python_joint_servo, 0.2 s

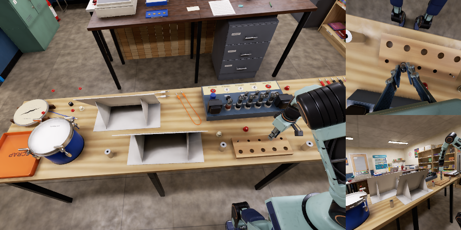R joints -46 40 -55 126 52 41 107, 415 -7 62, 1 -1 -100, -46 89 -1, 19. Torso joints 391. Base. Camera -17 503 945, 57 2 -82, -5 -100 -6
arm.servo_j([-0.796, 0.697, -0.960, 2.196, 0.908, 0.716, 1.864])
arm.gripper.move(0.019)
torso.move(0.391)
base.move(0.000, 0.000, 0.000)

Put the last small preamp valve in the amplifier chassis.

arm.servo_j([-0.825, 0.672, -1.000, 2.193, 0.868, 0.742, 1.894])
arm.gripper.move(0.010)
